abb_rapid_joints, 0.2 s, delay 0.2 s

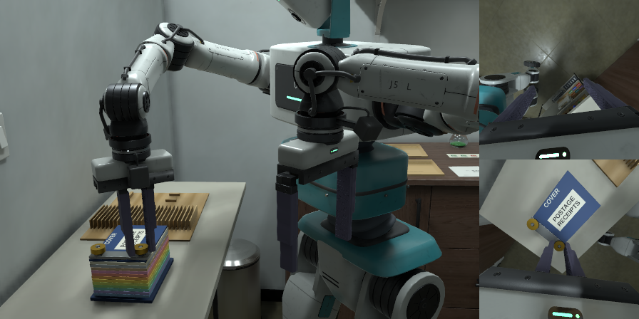R joints 109 -3 -117 63 121 -75 151, 516 33 106, 0 1 -100, -100 5 0, 25. L joints 119 73 -103 132 106 -96 -16, 320 290 164, 0 0 -100, 96 28 0, 122. Torso joints 374. Base. Camera 732 829 505, -45 -85 -29, -88 48 -3
T_ROB_R: MoveAbsJ [109.0,-2.9,-117.1,63.4,120.6,-74.9,150.5], vmax, fine, tool0;
T_ROB_R: g_MoveTo 25.4;
T_ROB_L: MoveAbsJ [119.2,73.5,-103.1,131.5,106.0,-95.5,-15.9], vmax, fine, tool0;
T_ROB_L: g_MoveTo 122.1;
Set_torso [374.4];
Set_base [0.0,0.0,0.0];

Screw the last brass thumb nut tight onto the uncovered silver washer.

T_ROB_R: MoveAbsJ [109.1,-2.9,-117.1,63.5,120.6,-74.9,150.6], vmax, fine, tool0;
T_ROB_R: g_MoveTo 35.4;
Set_base [0.1,-0.1,0.0];
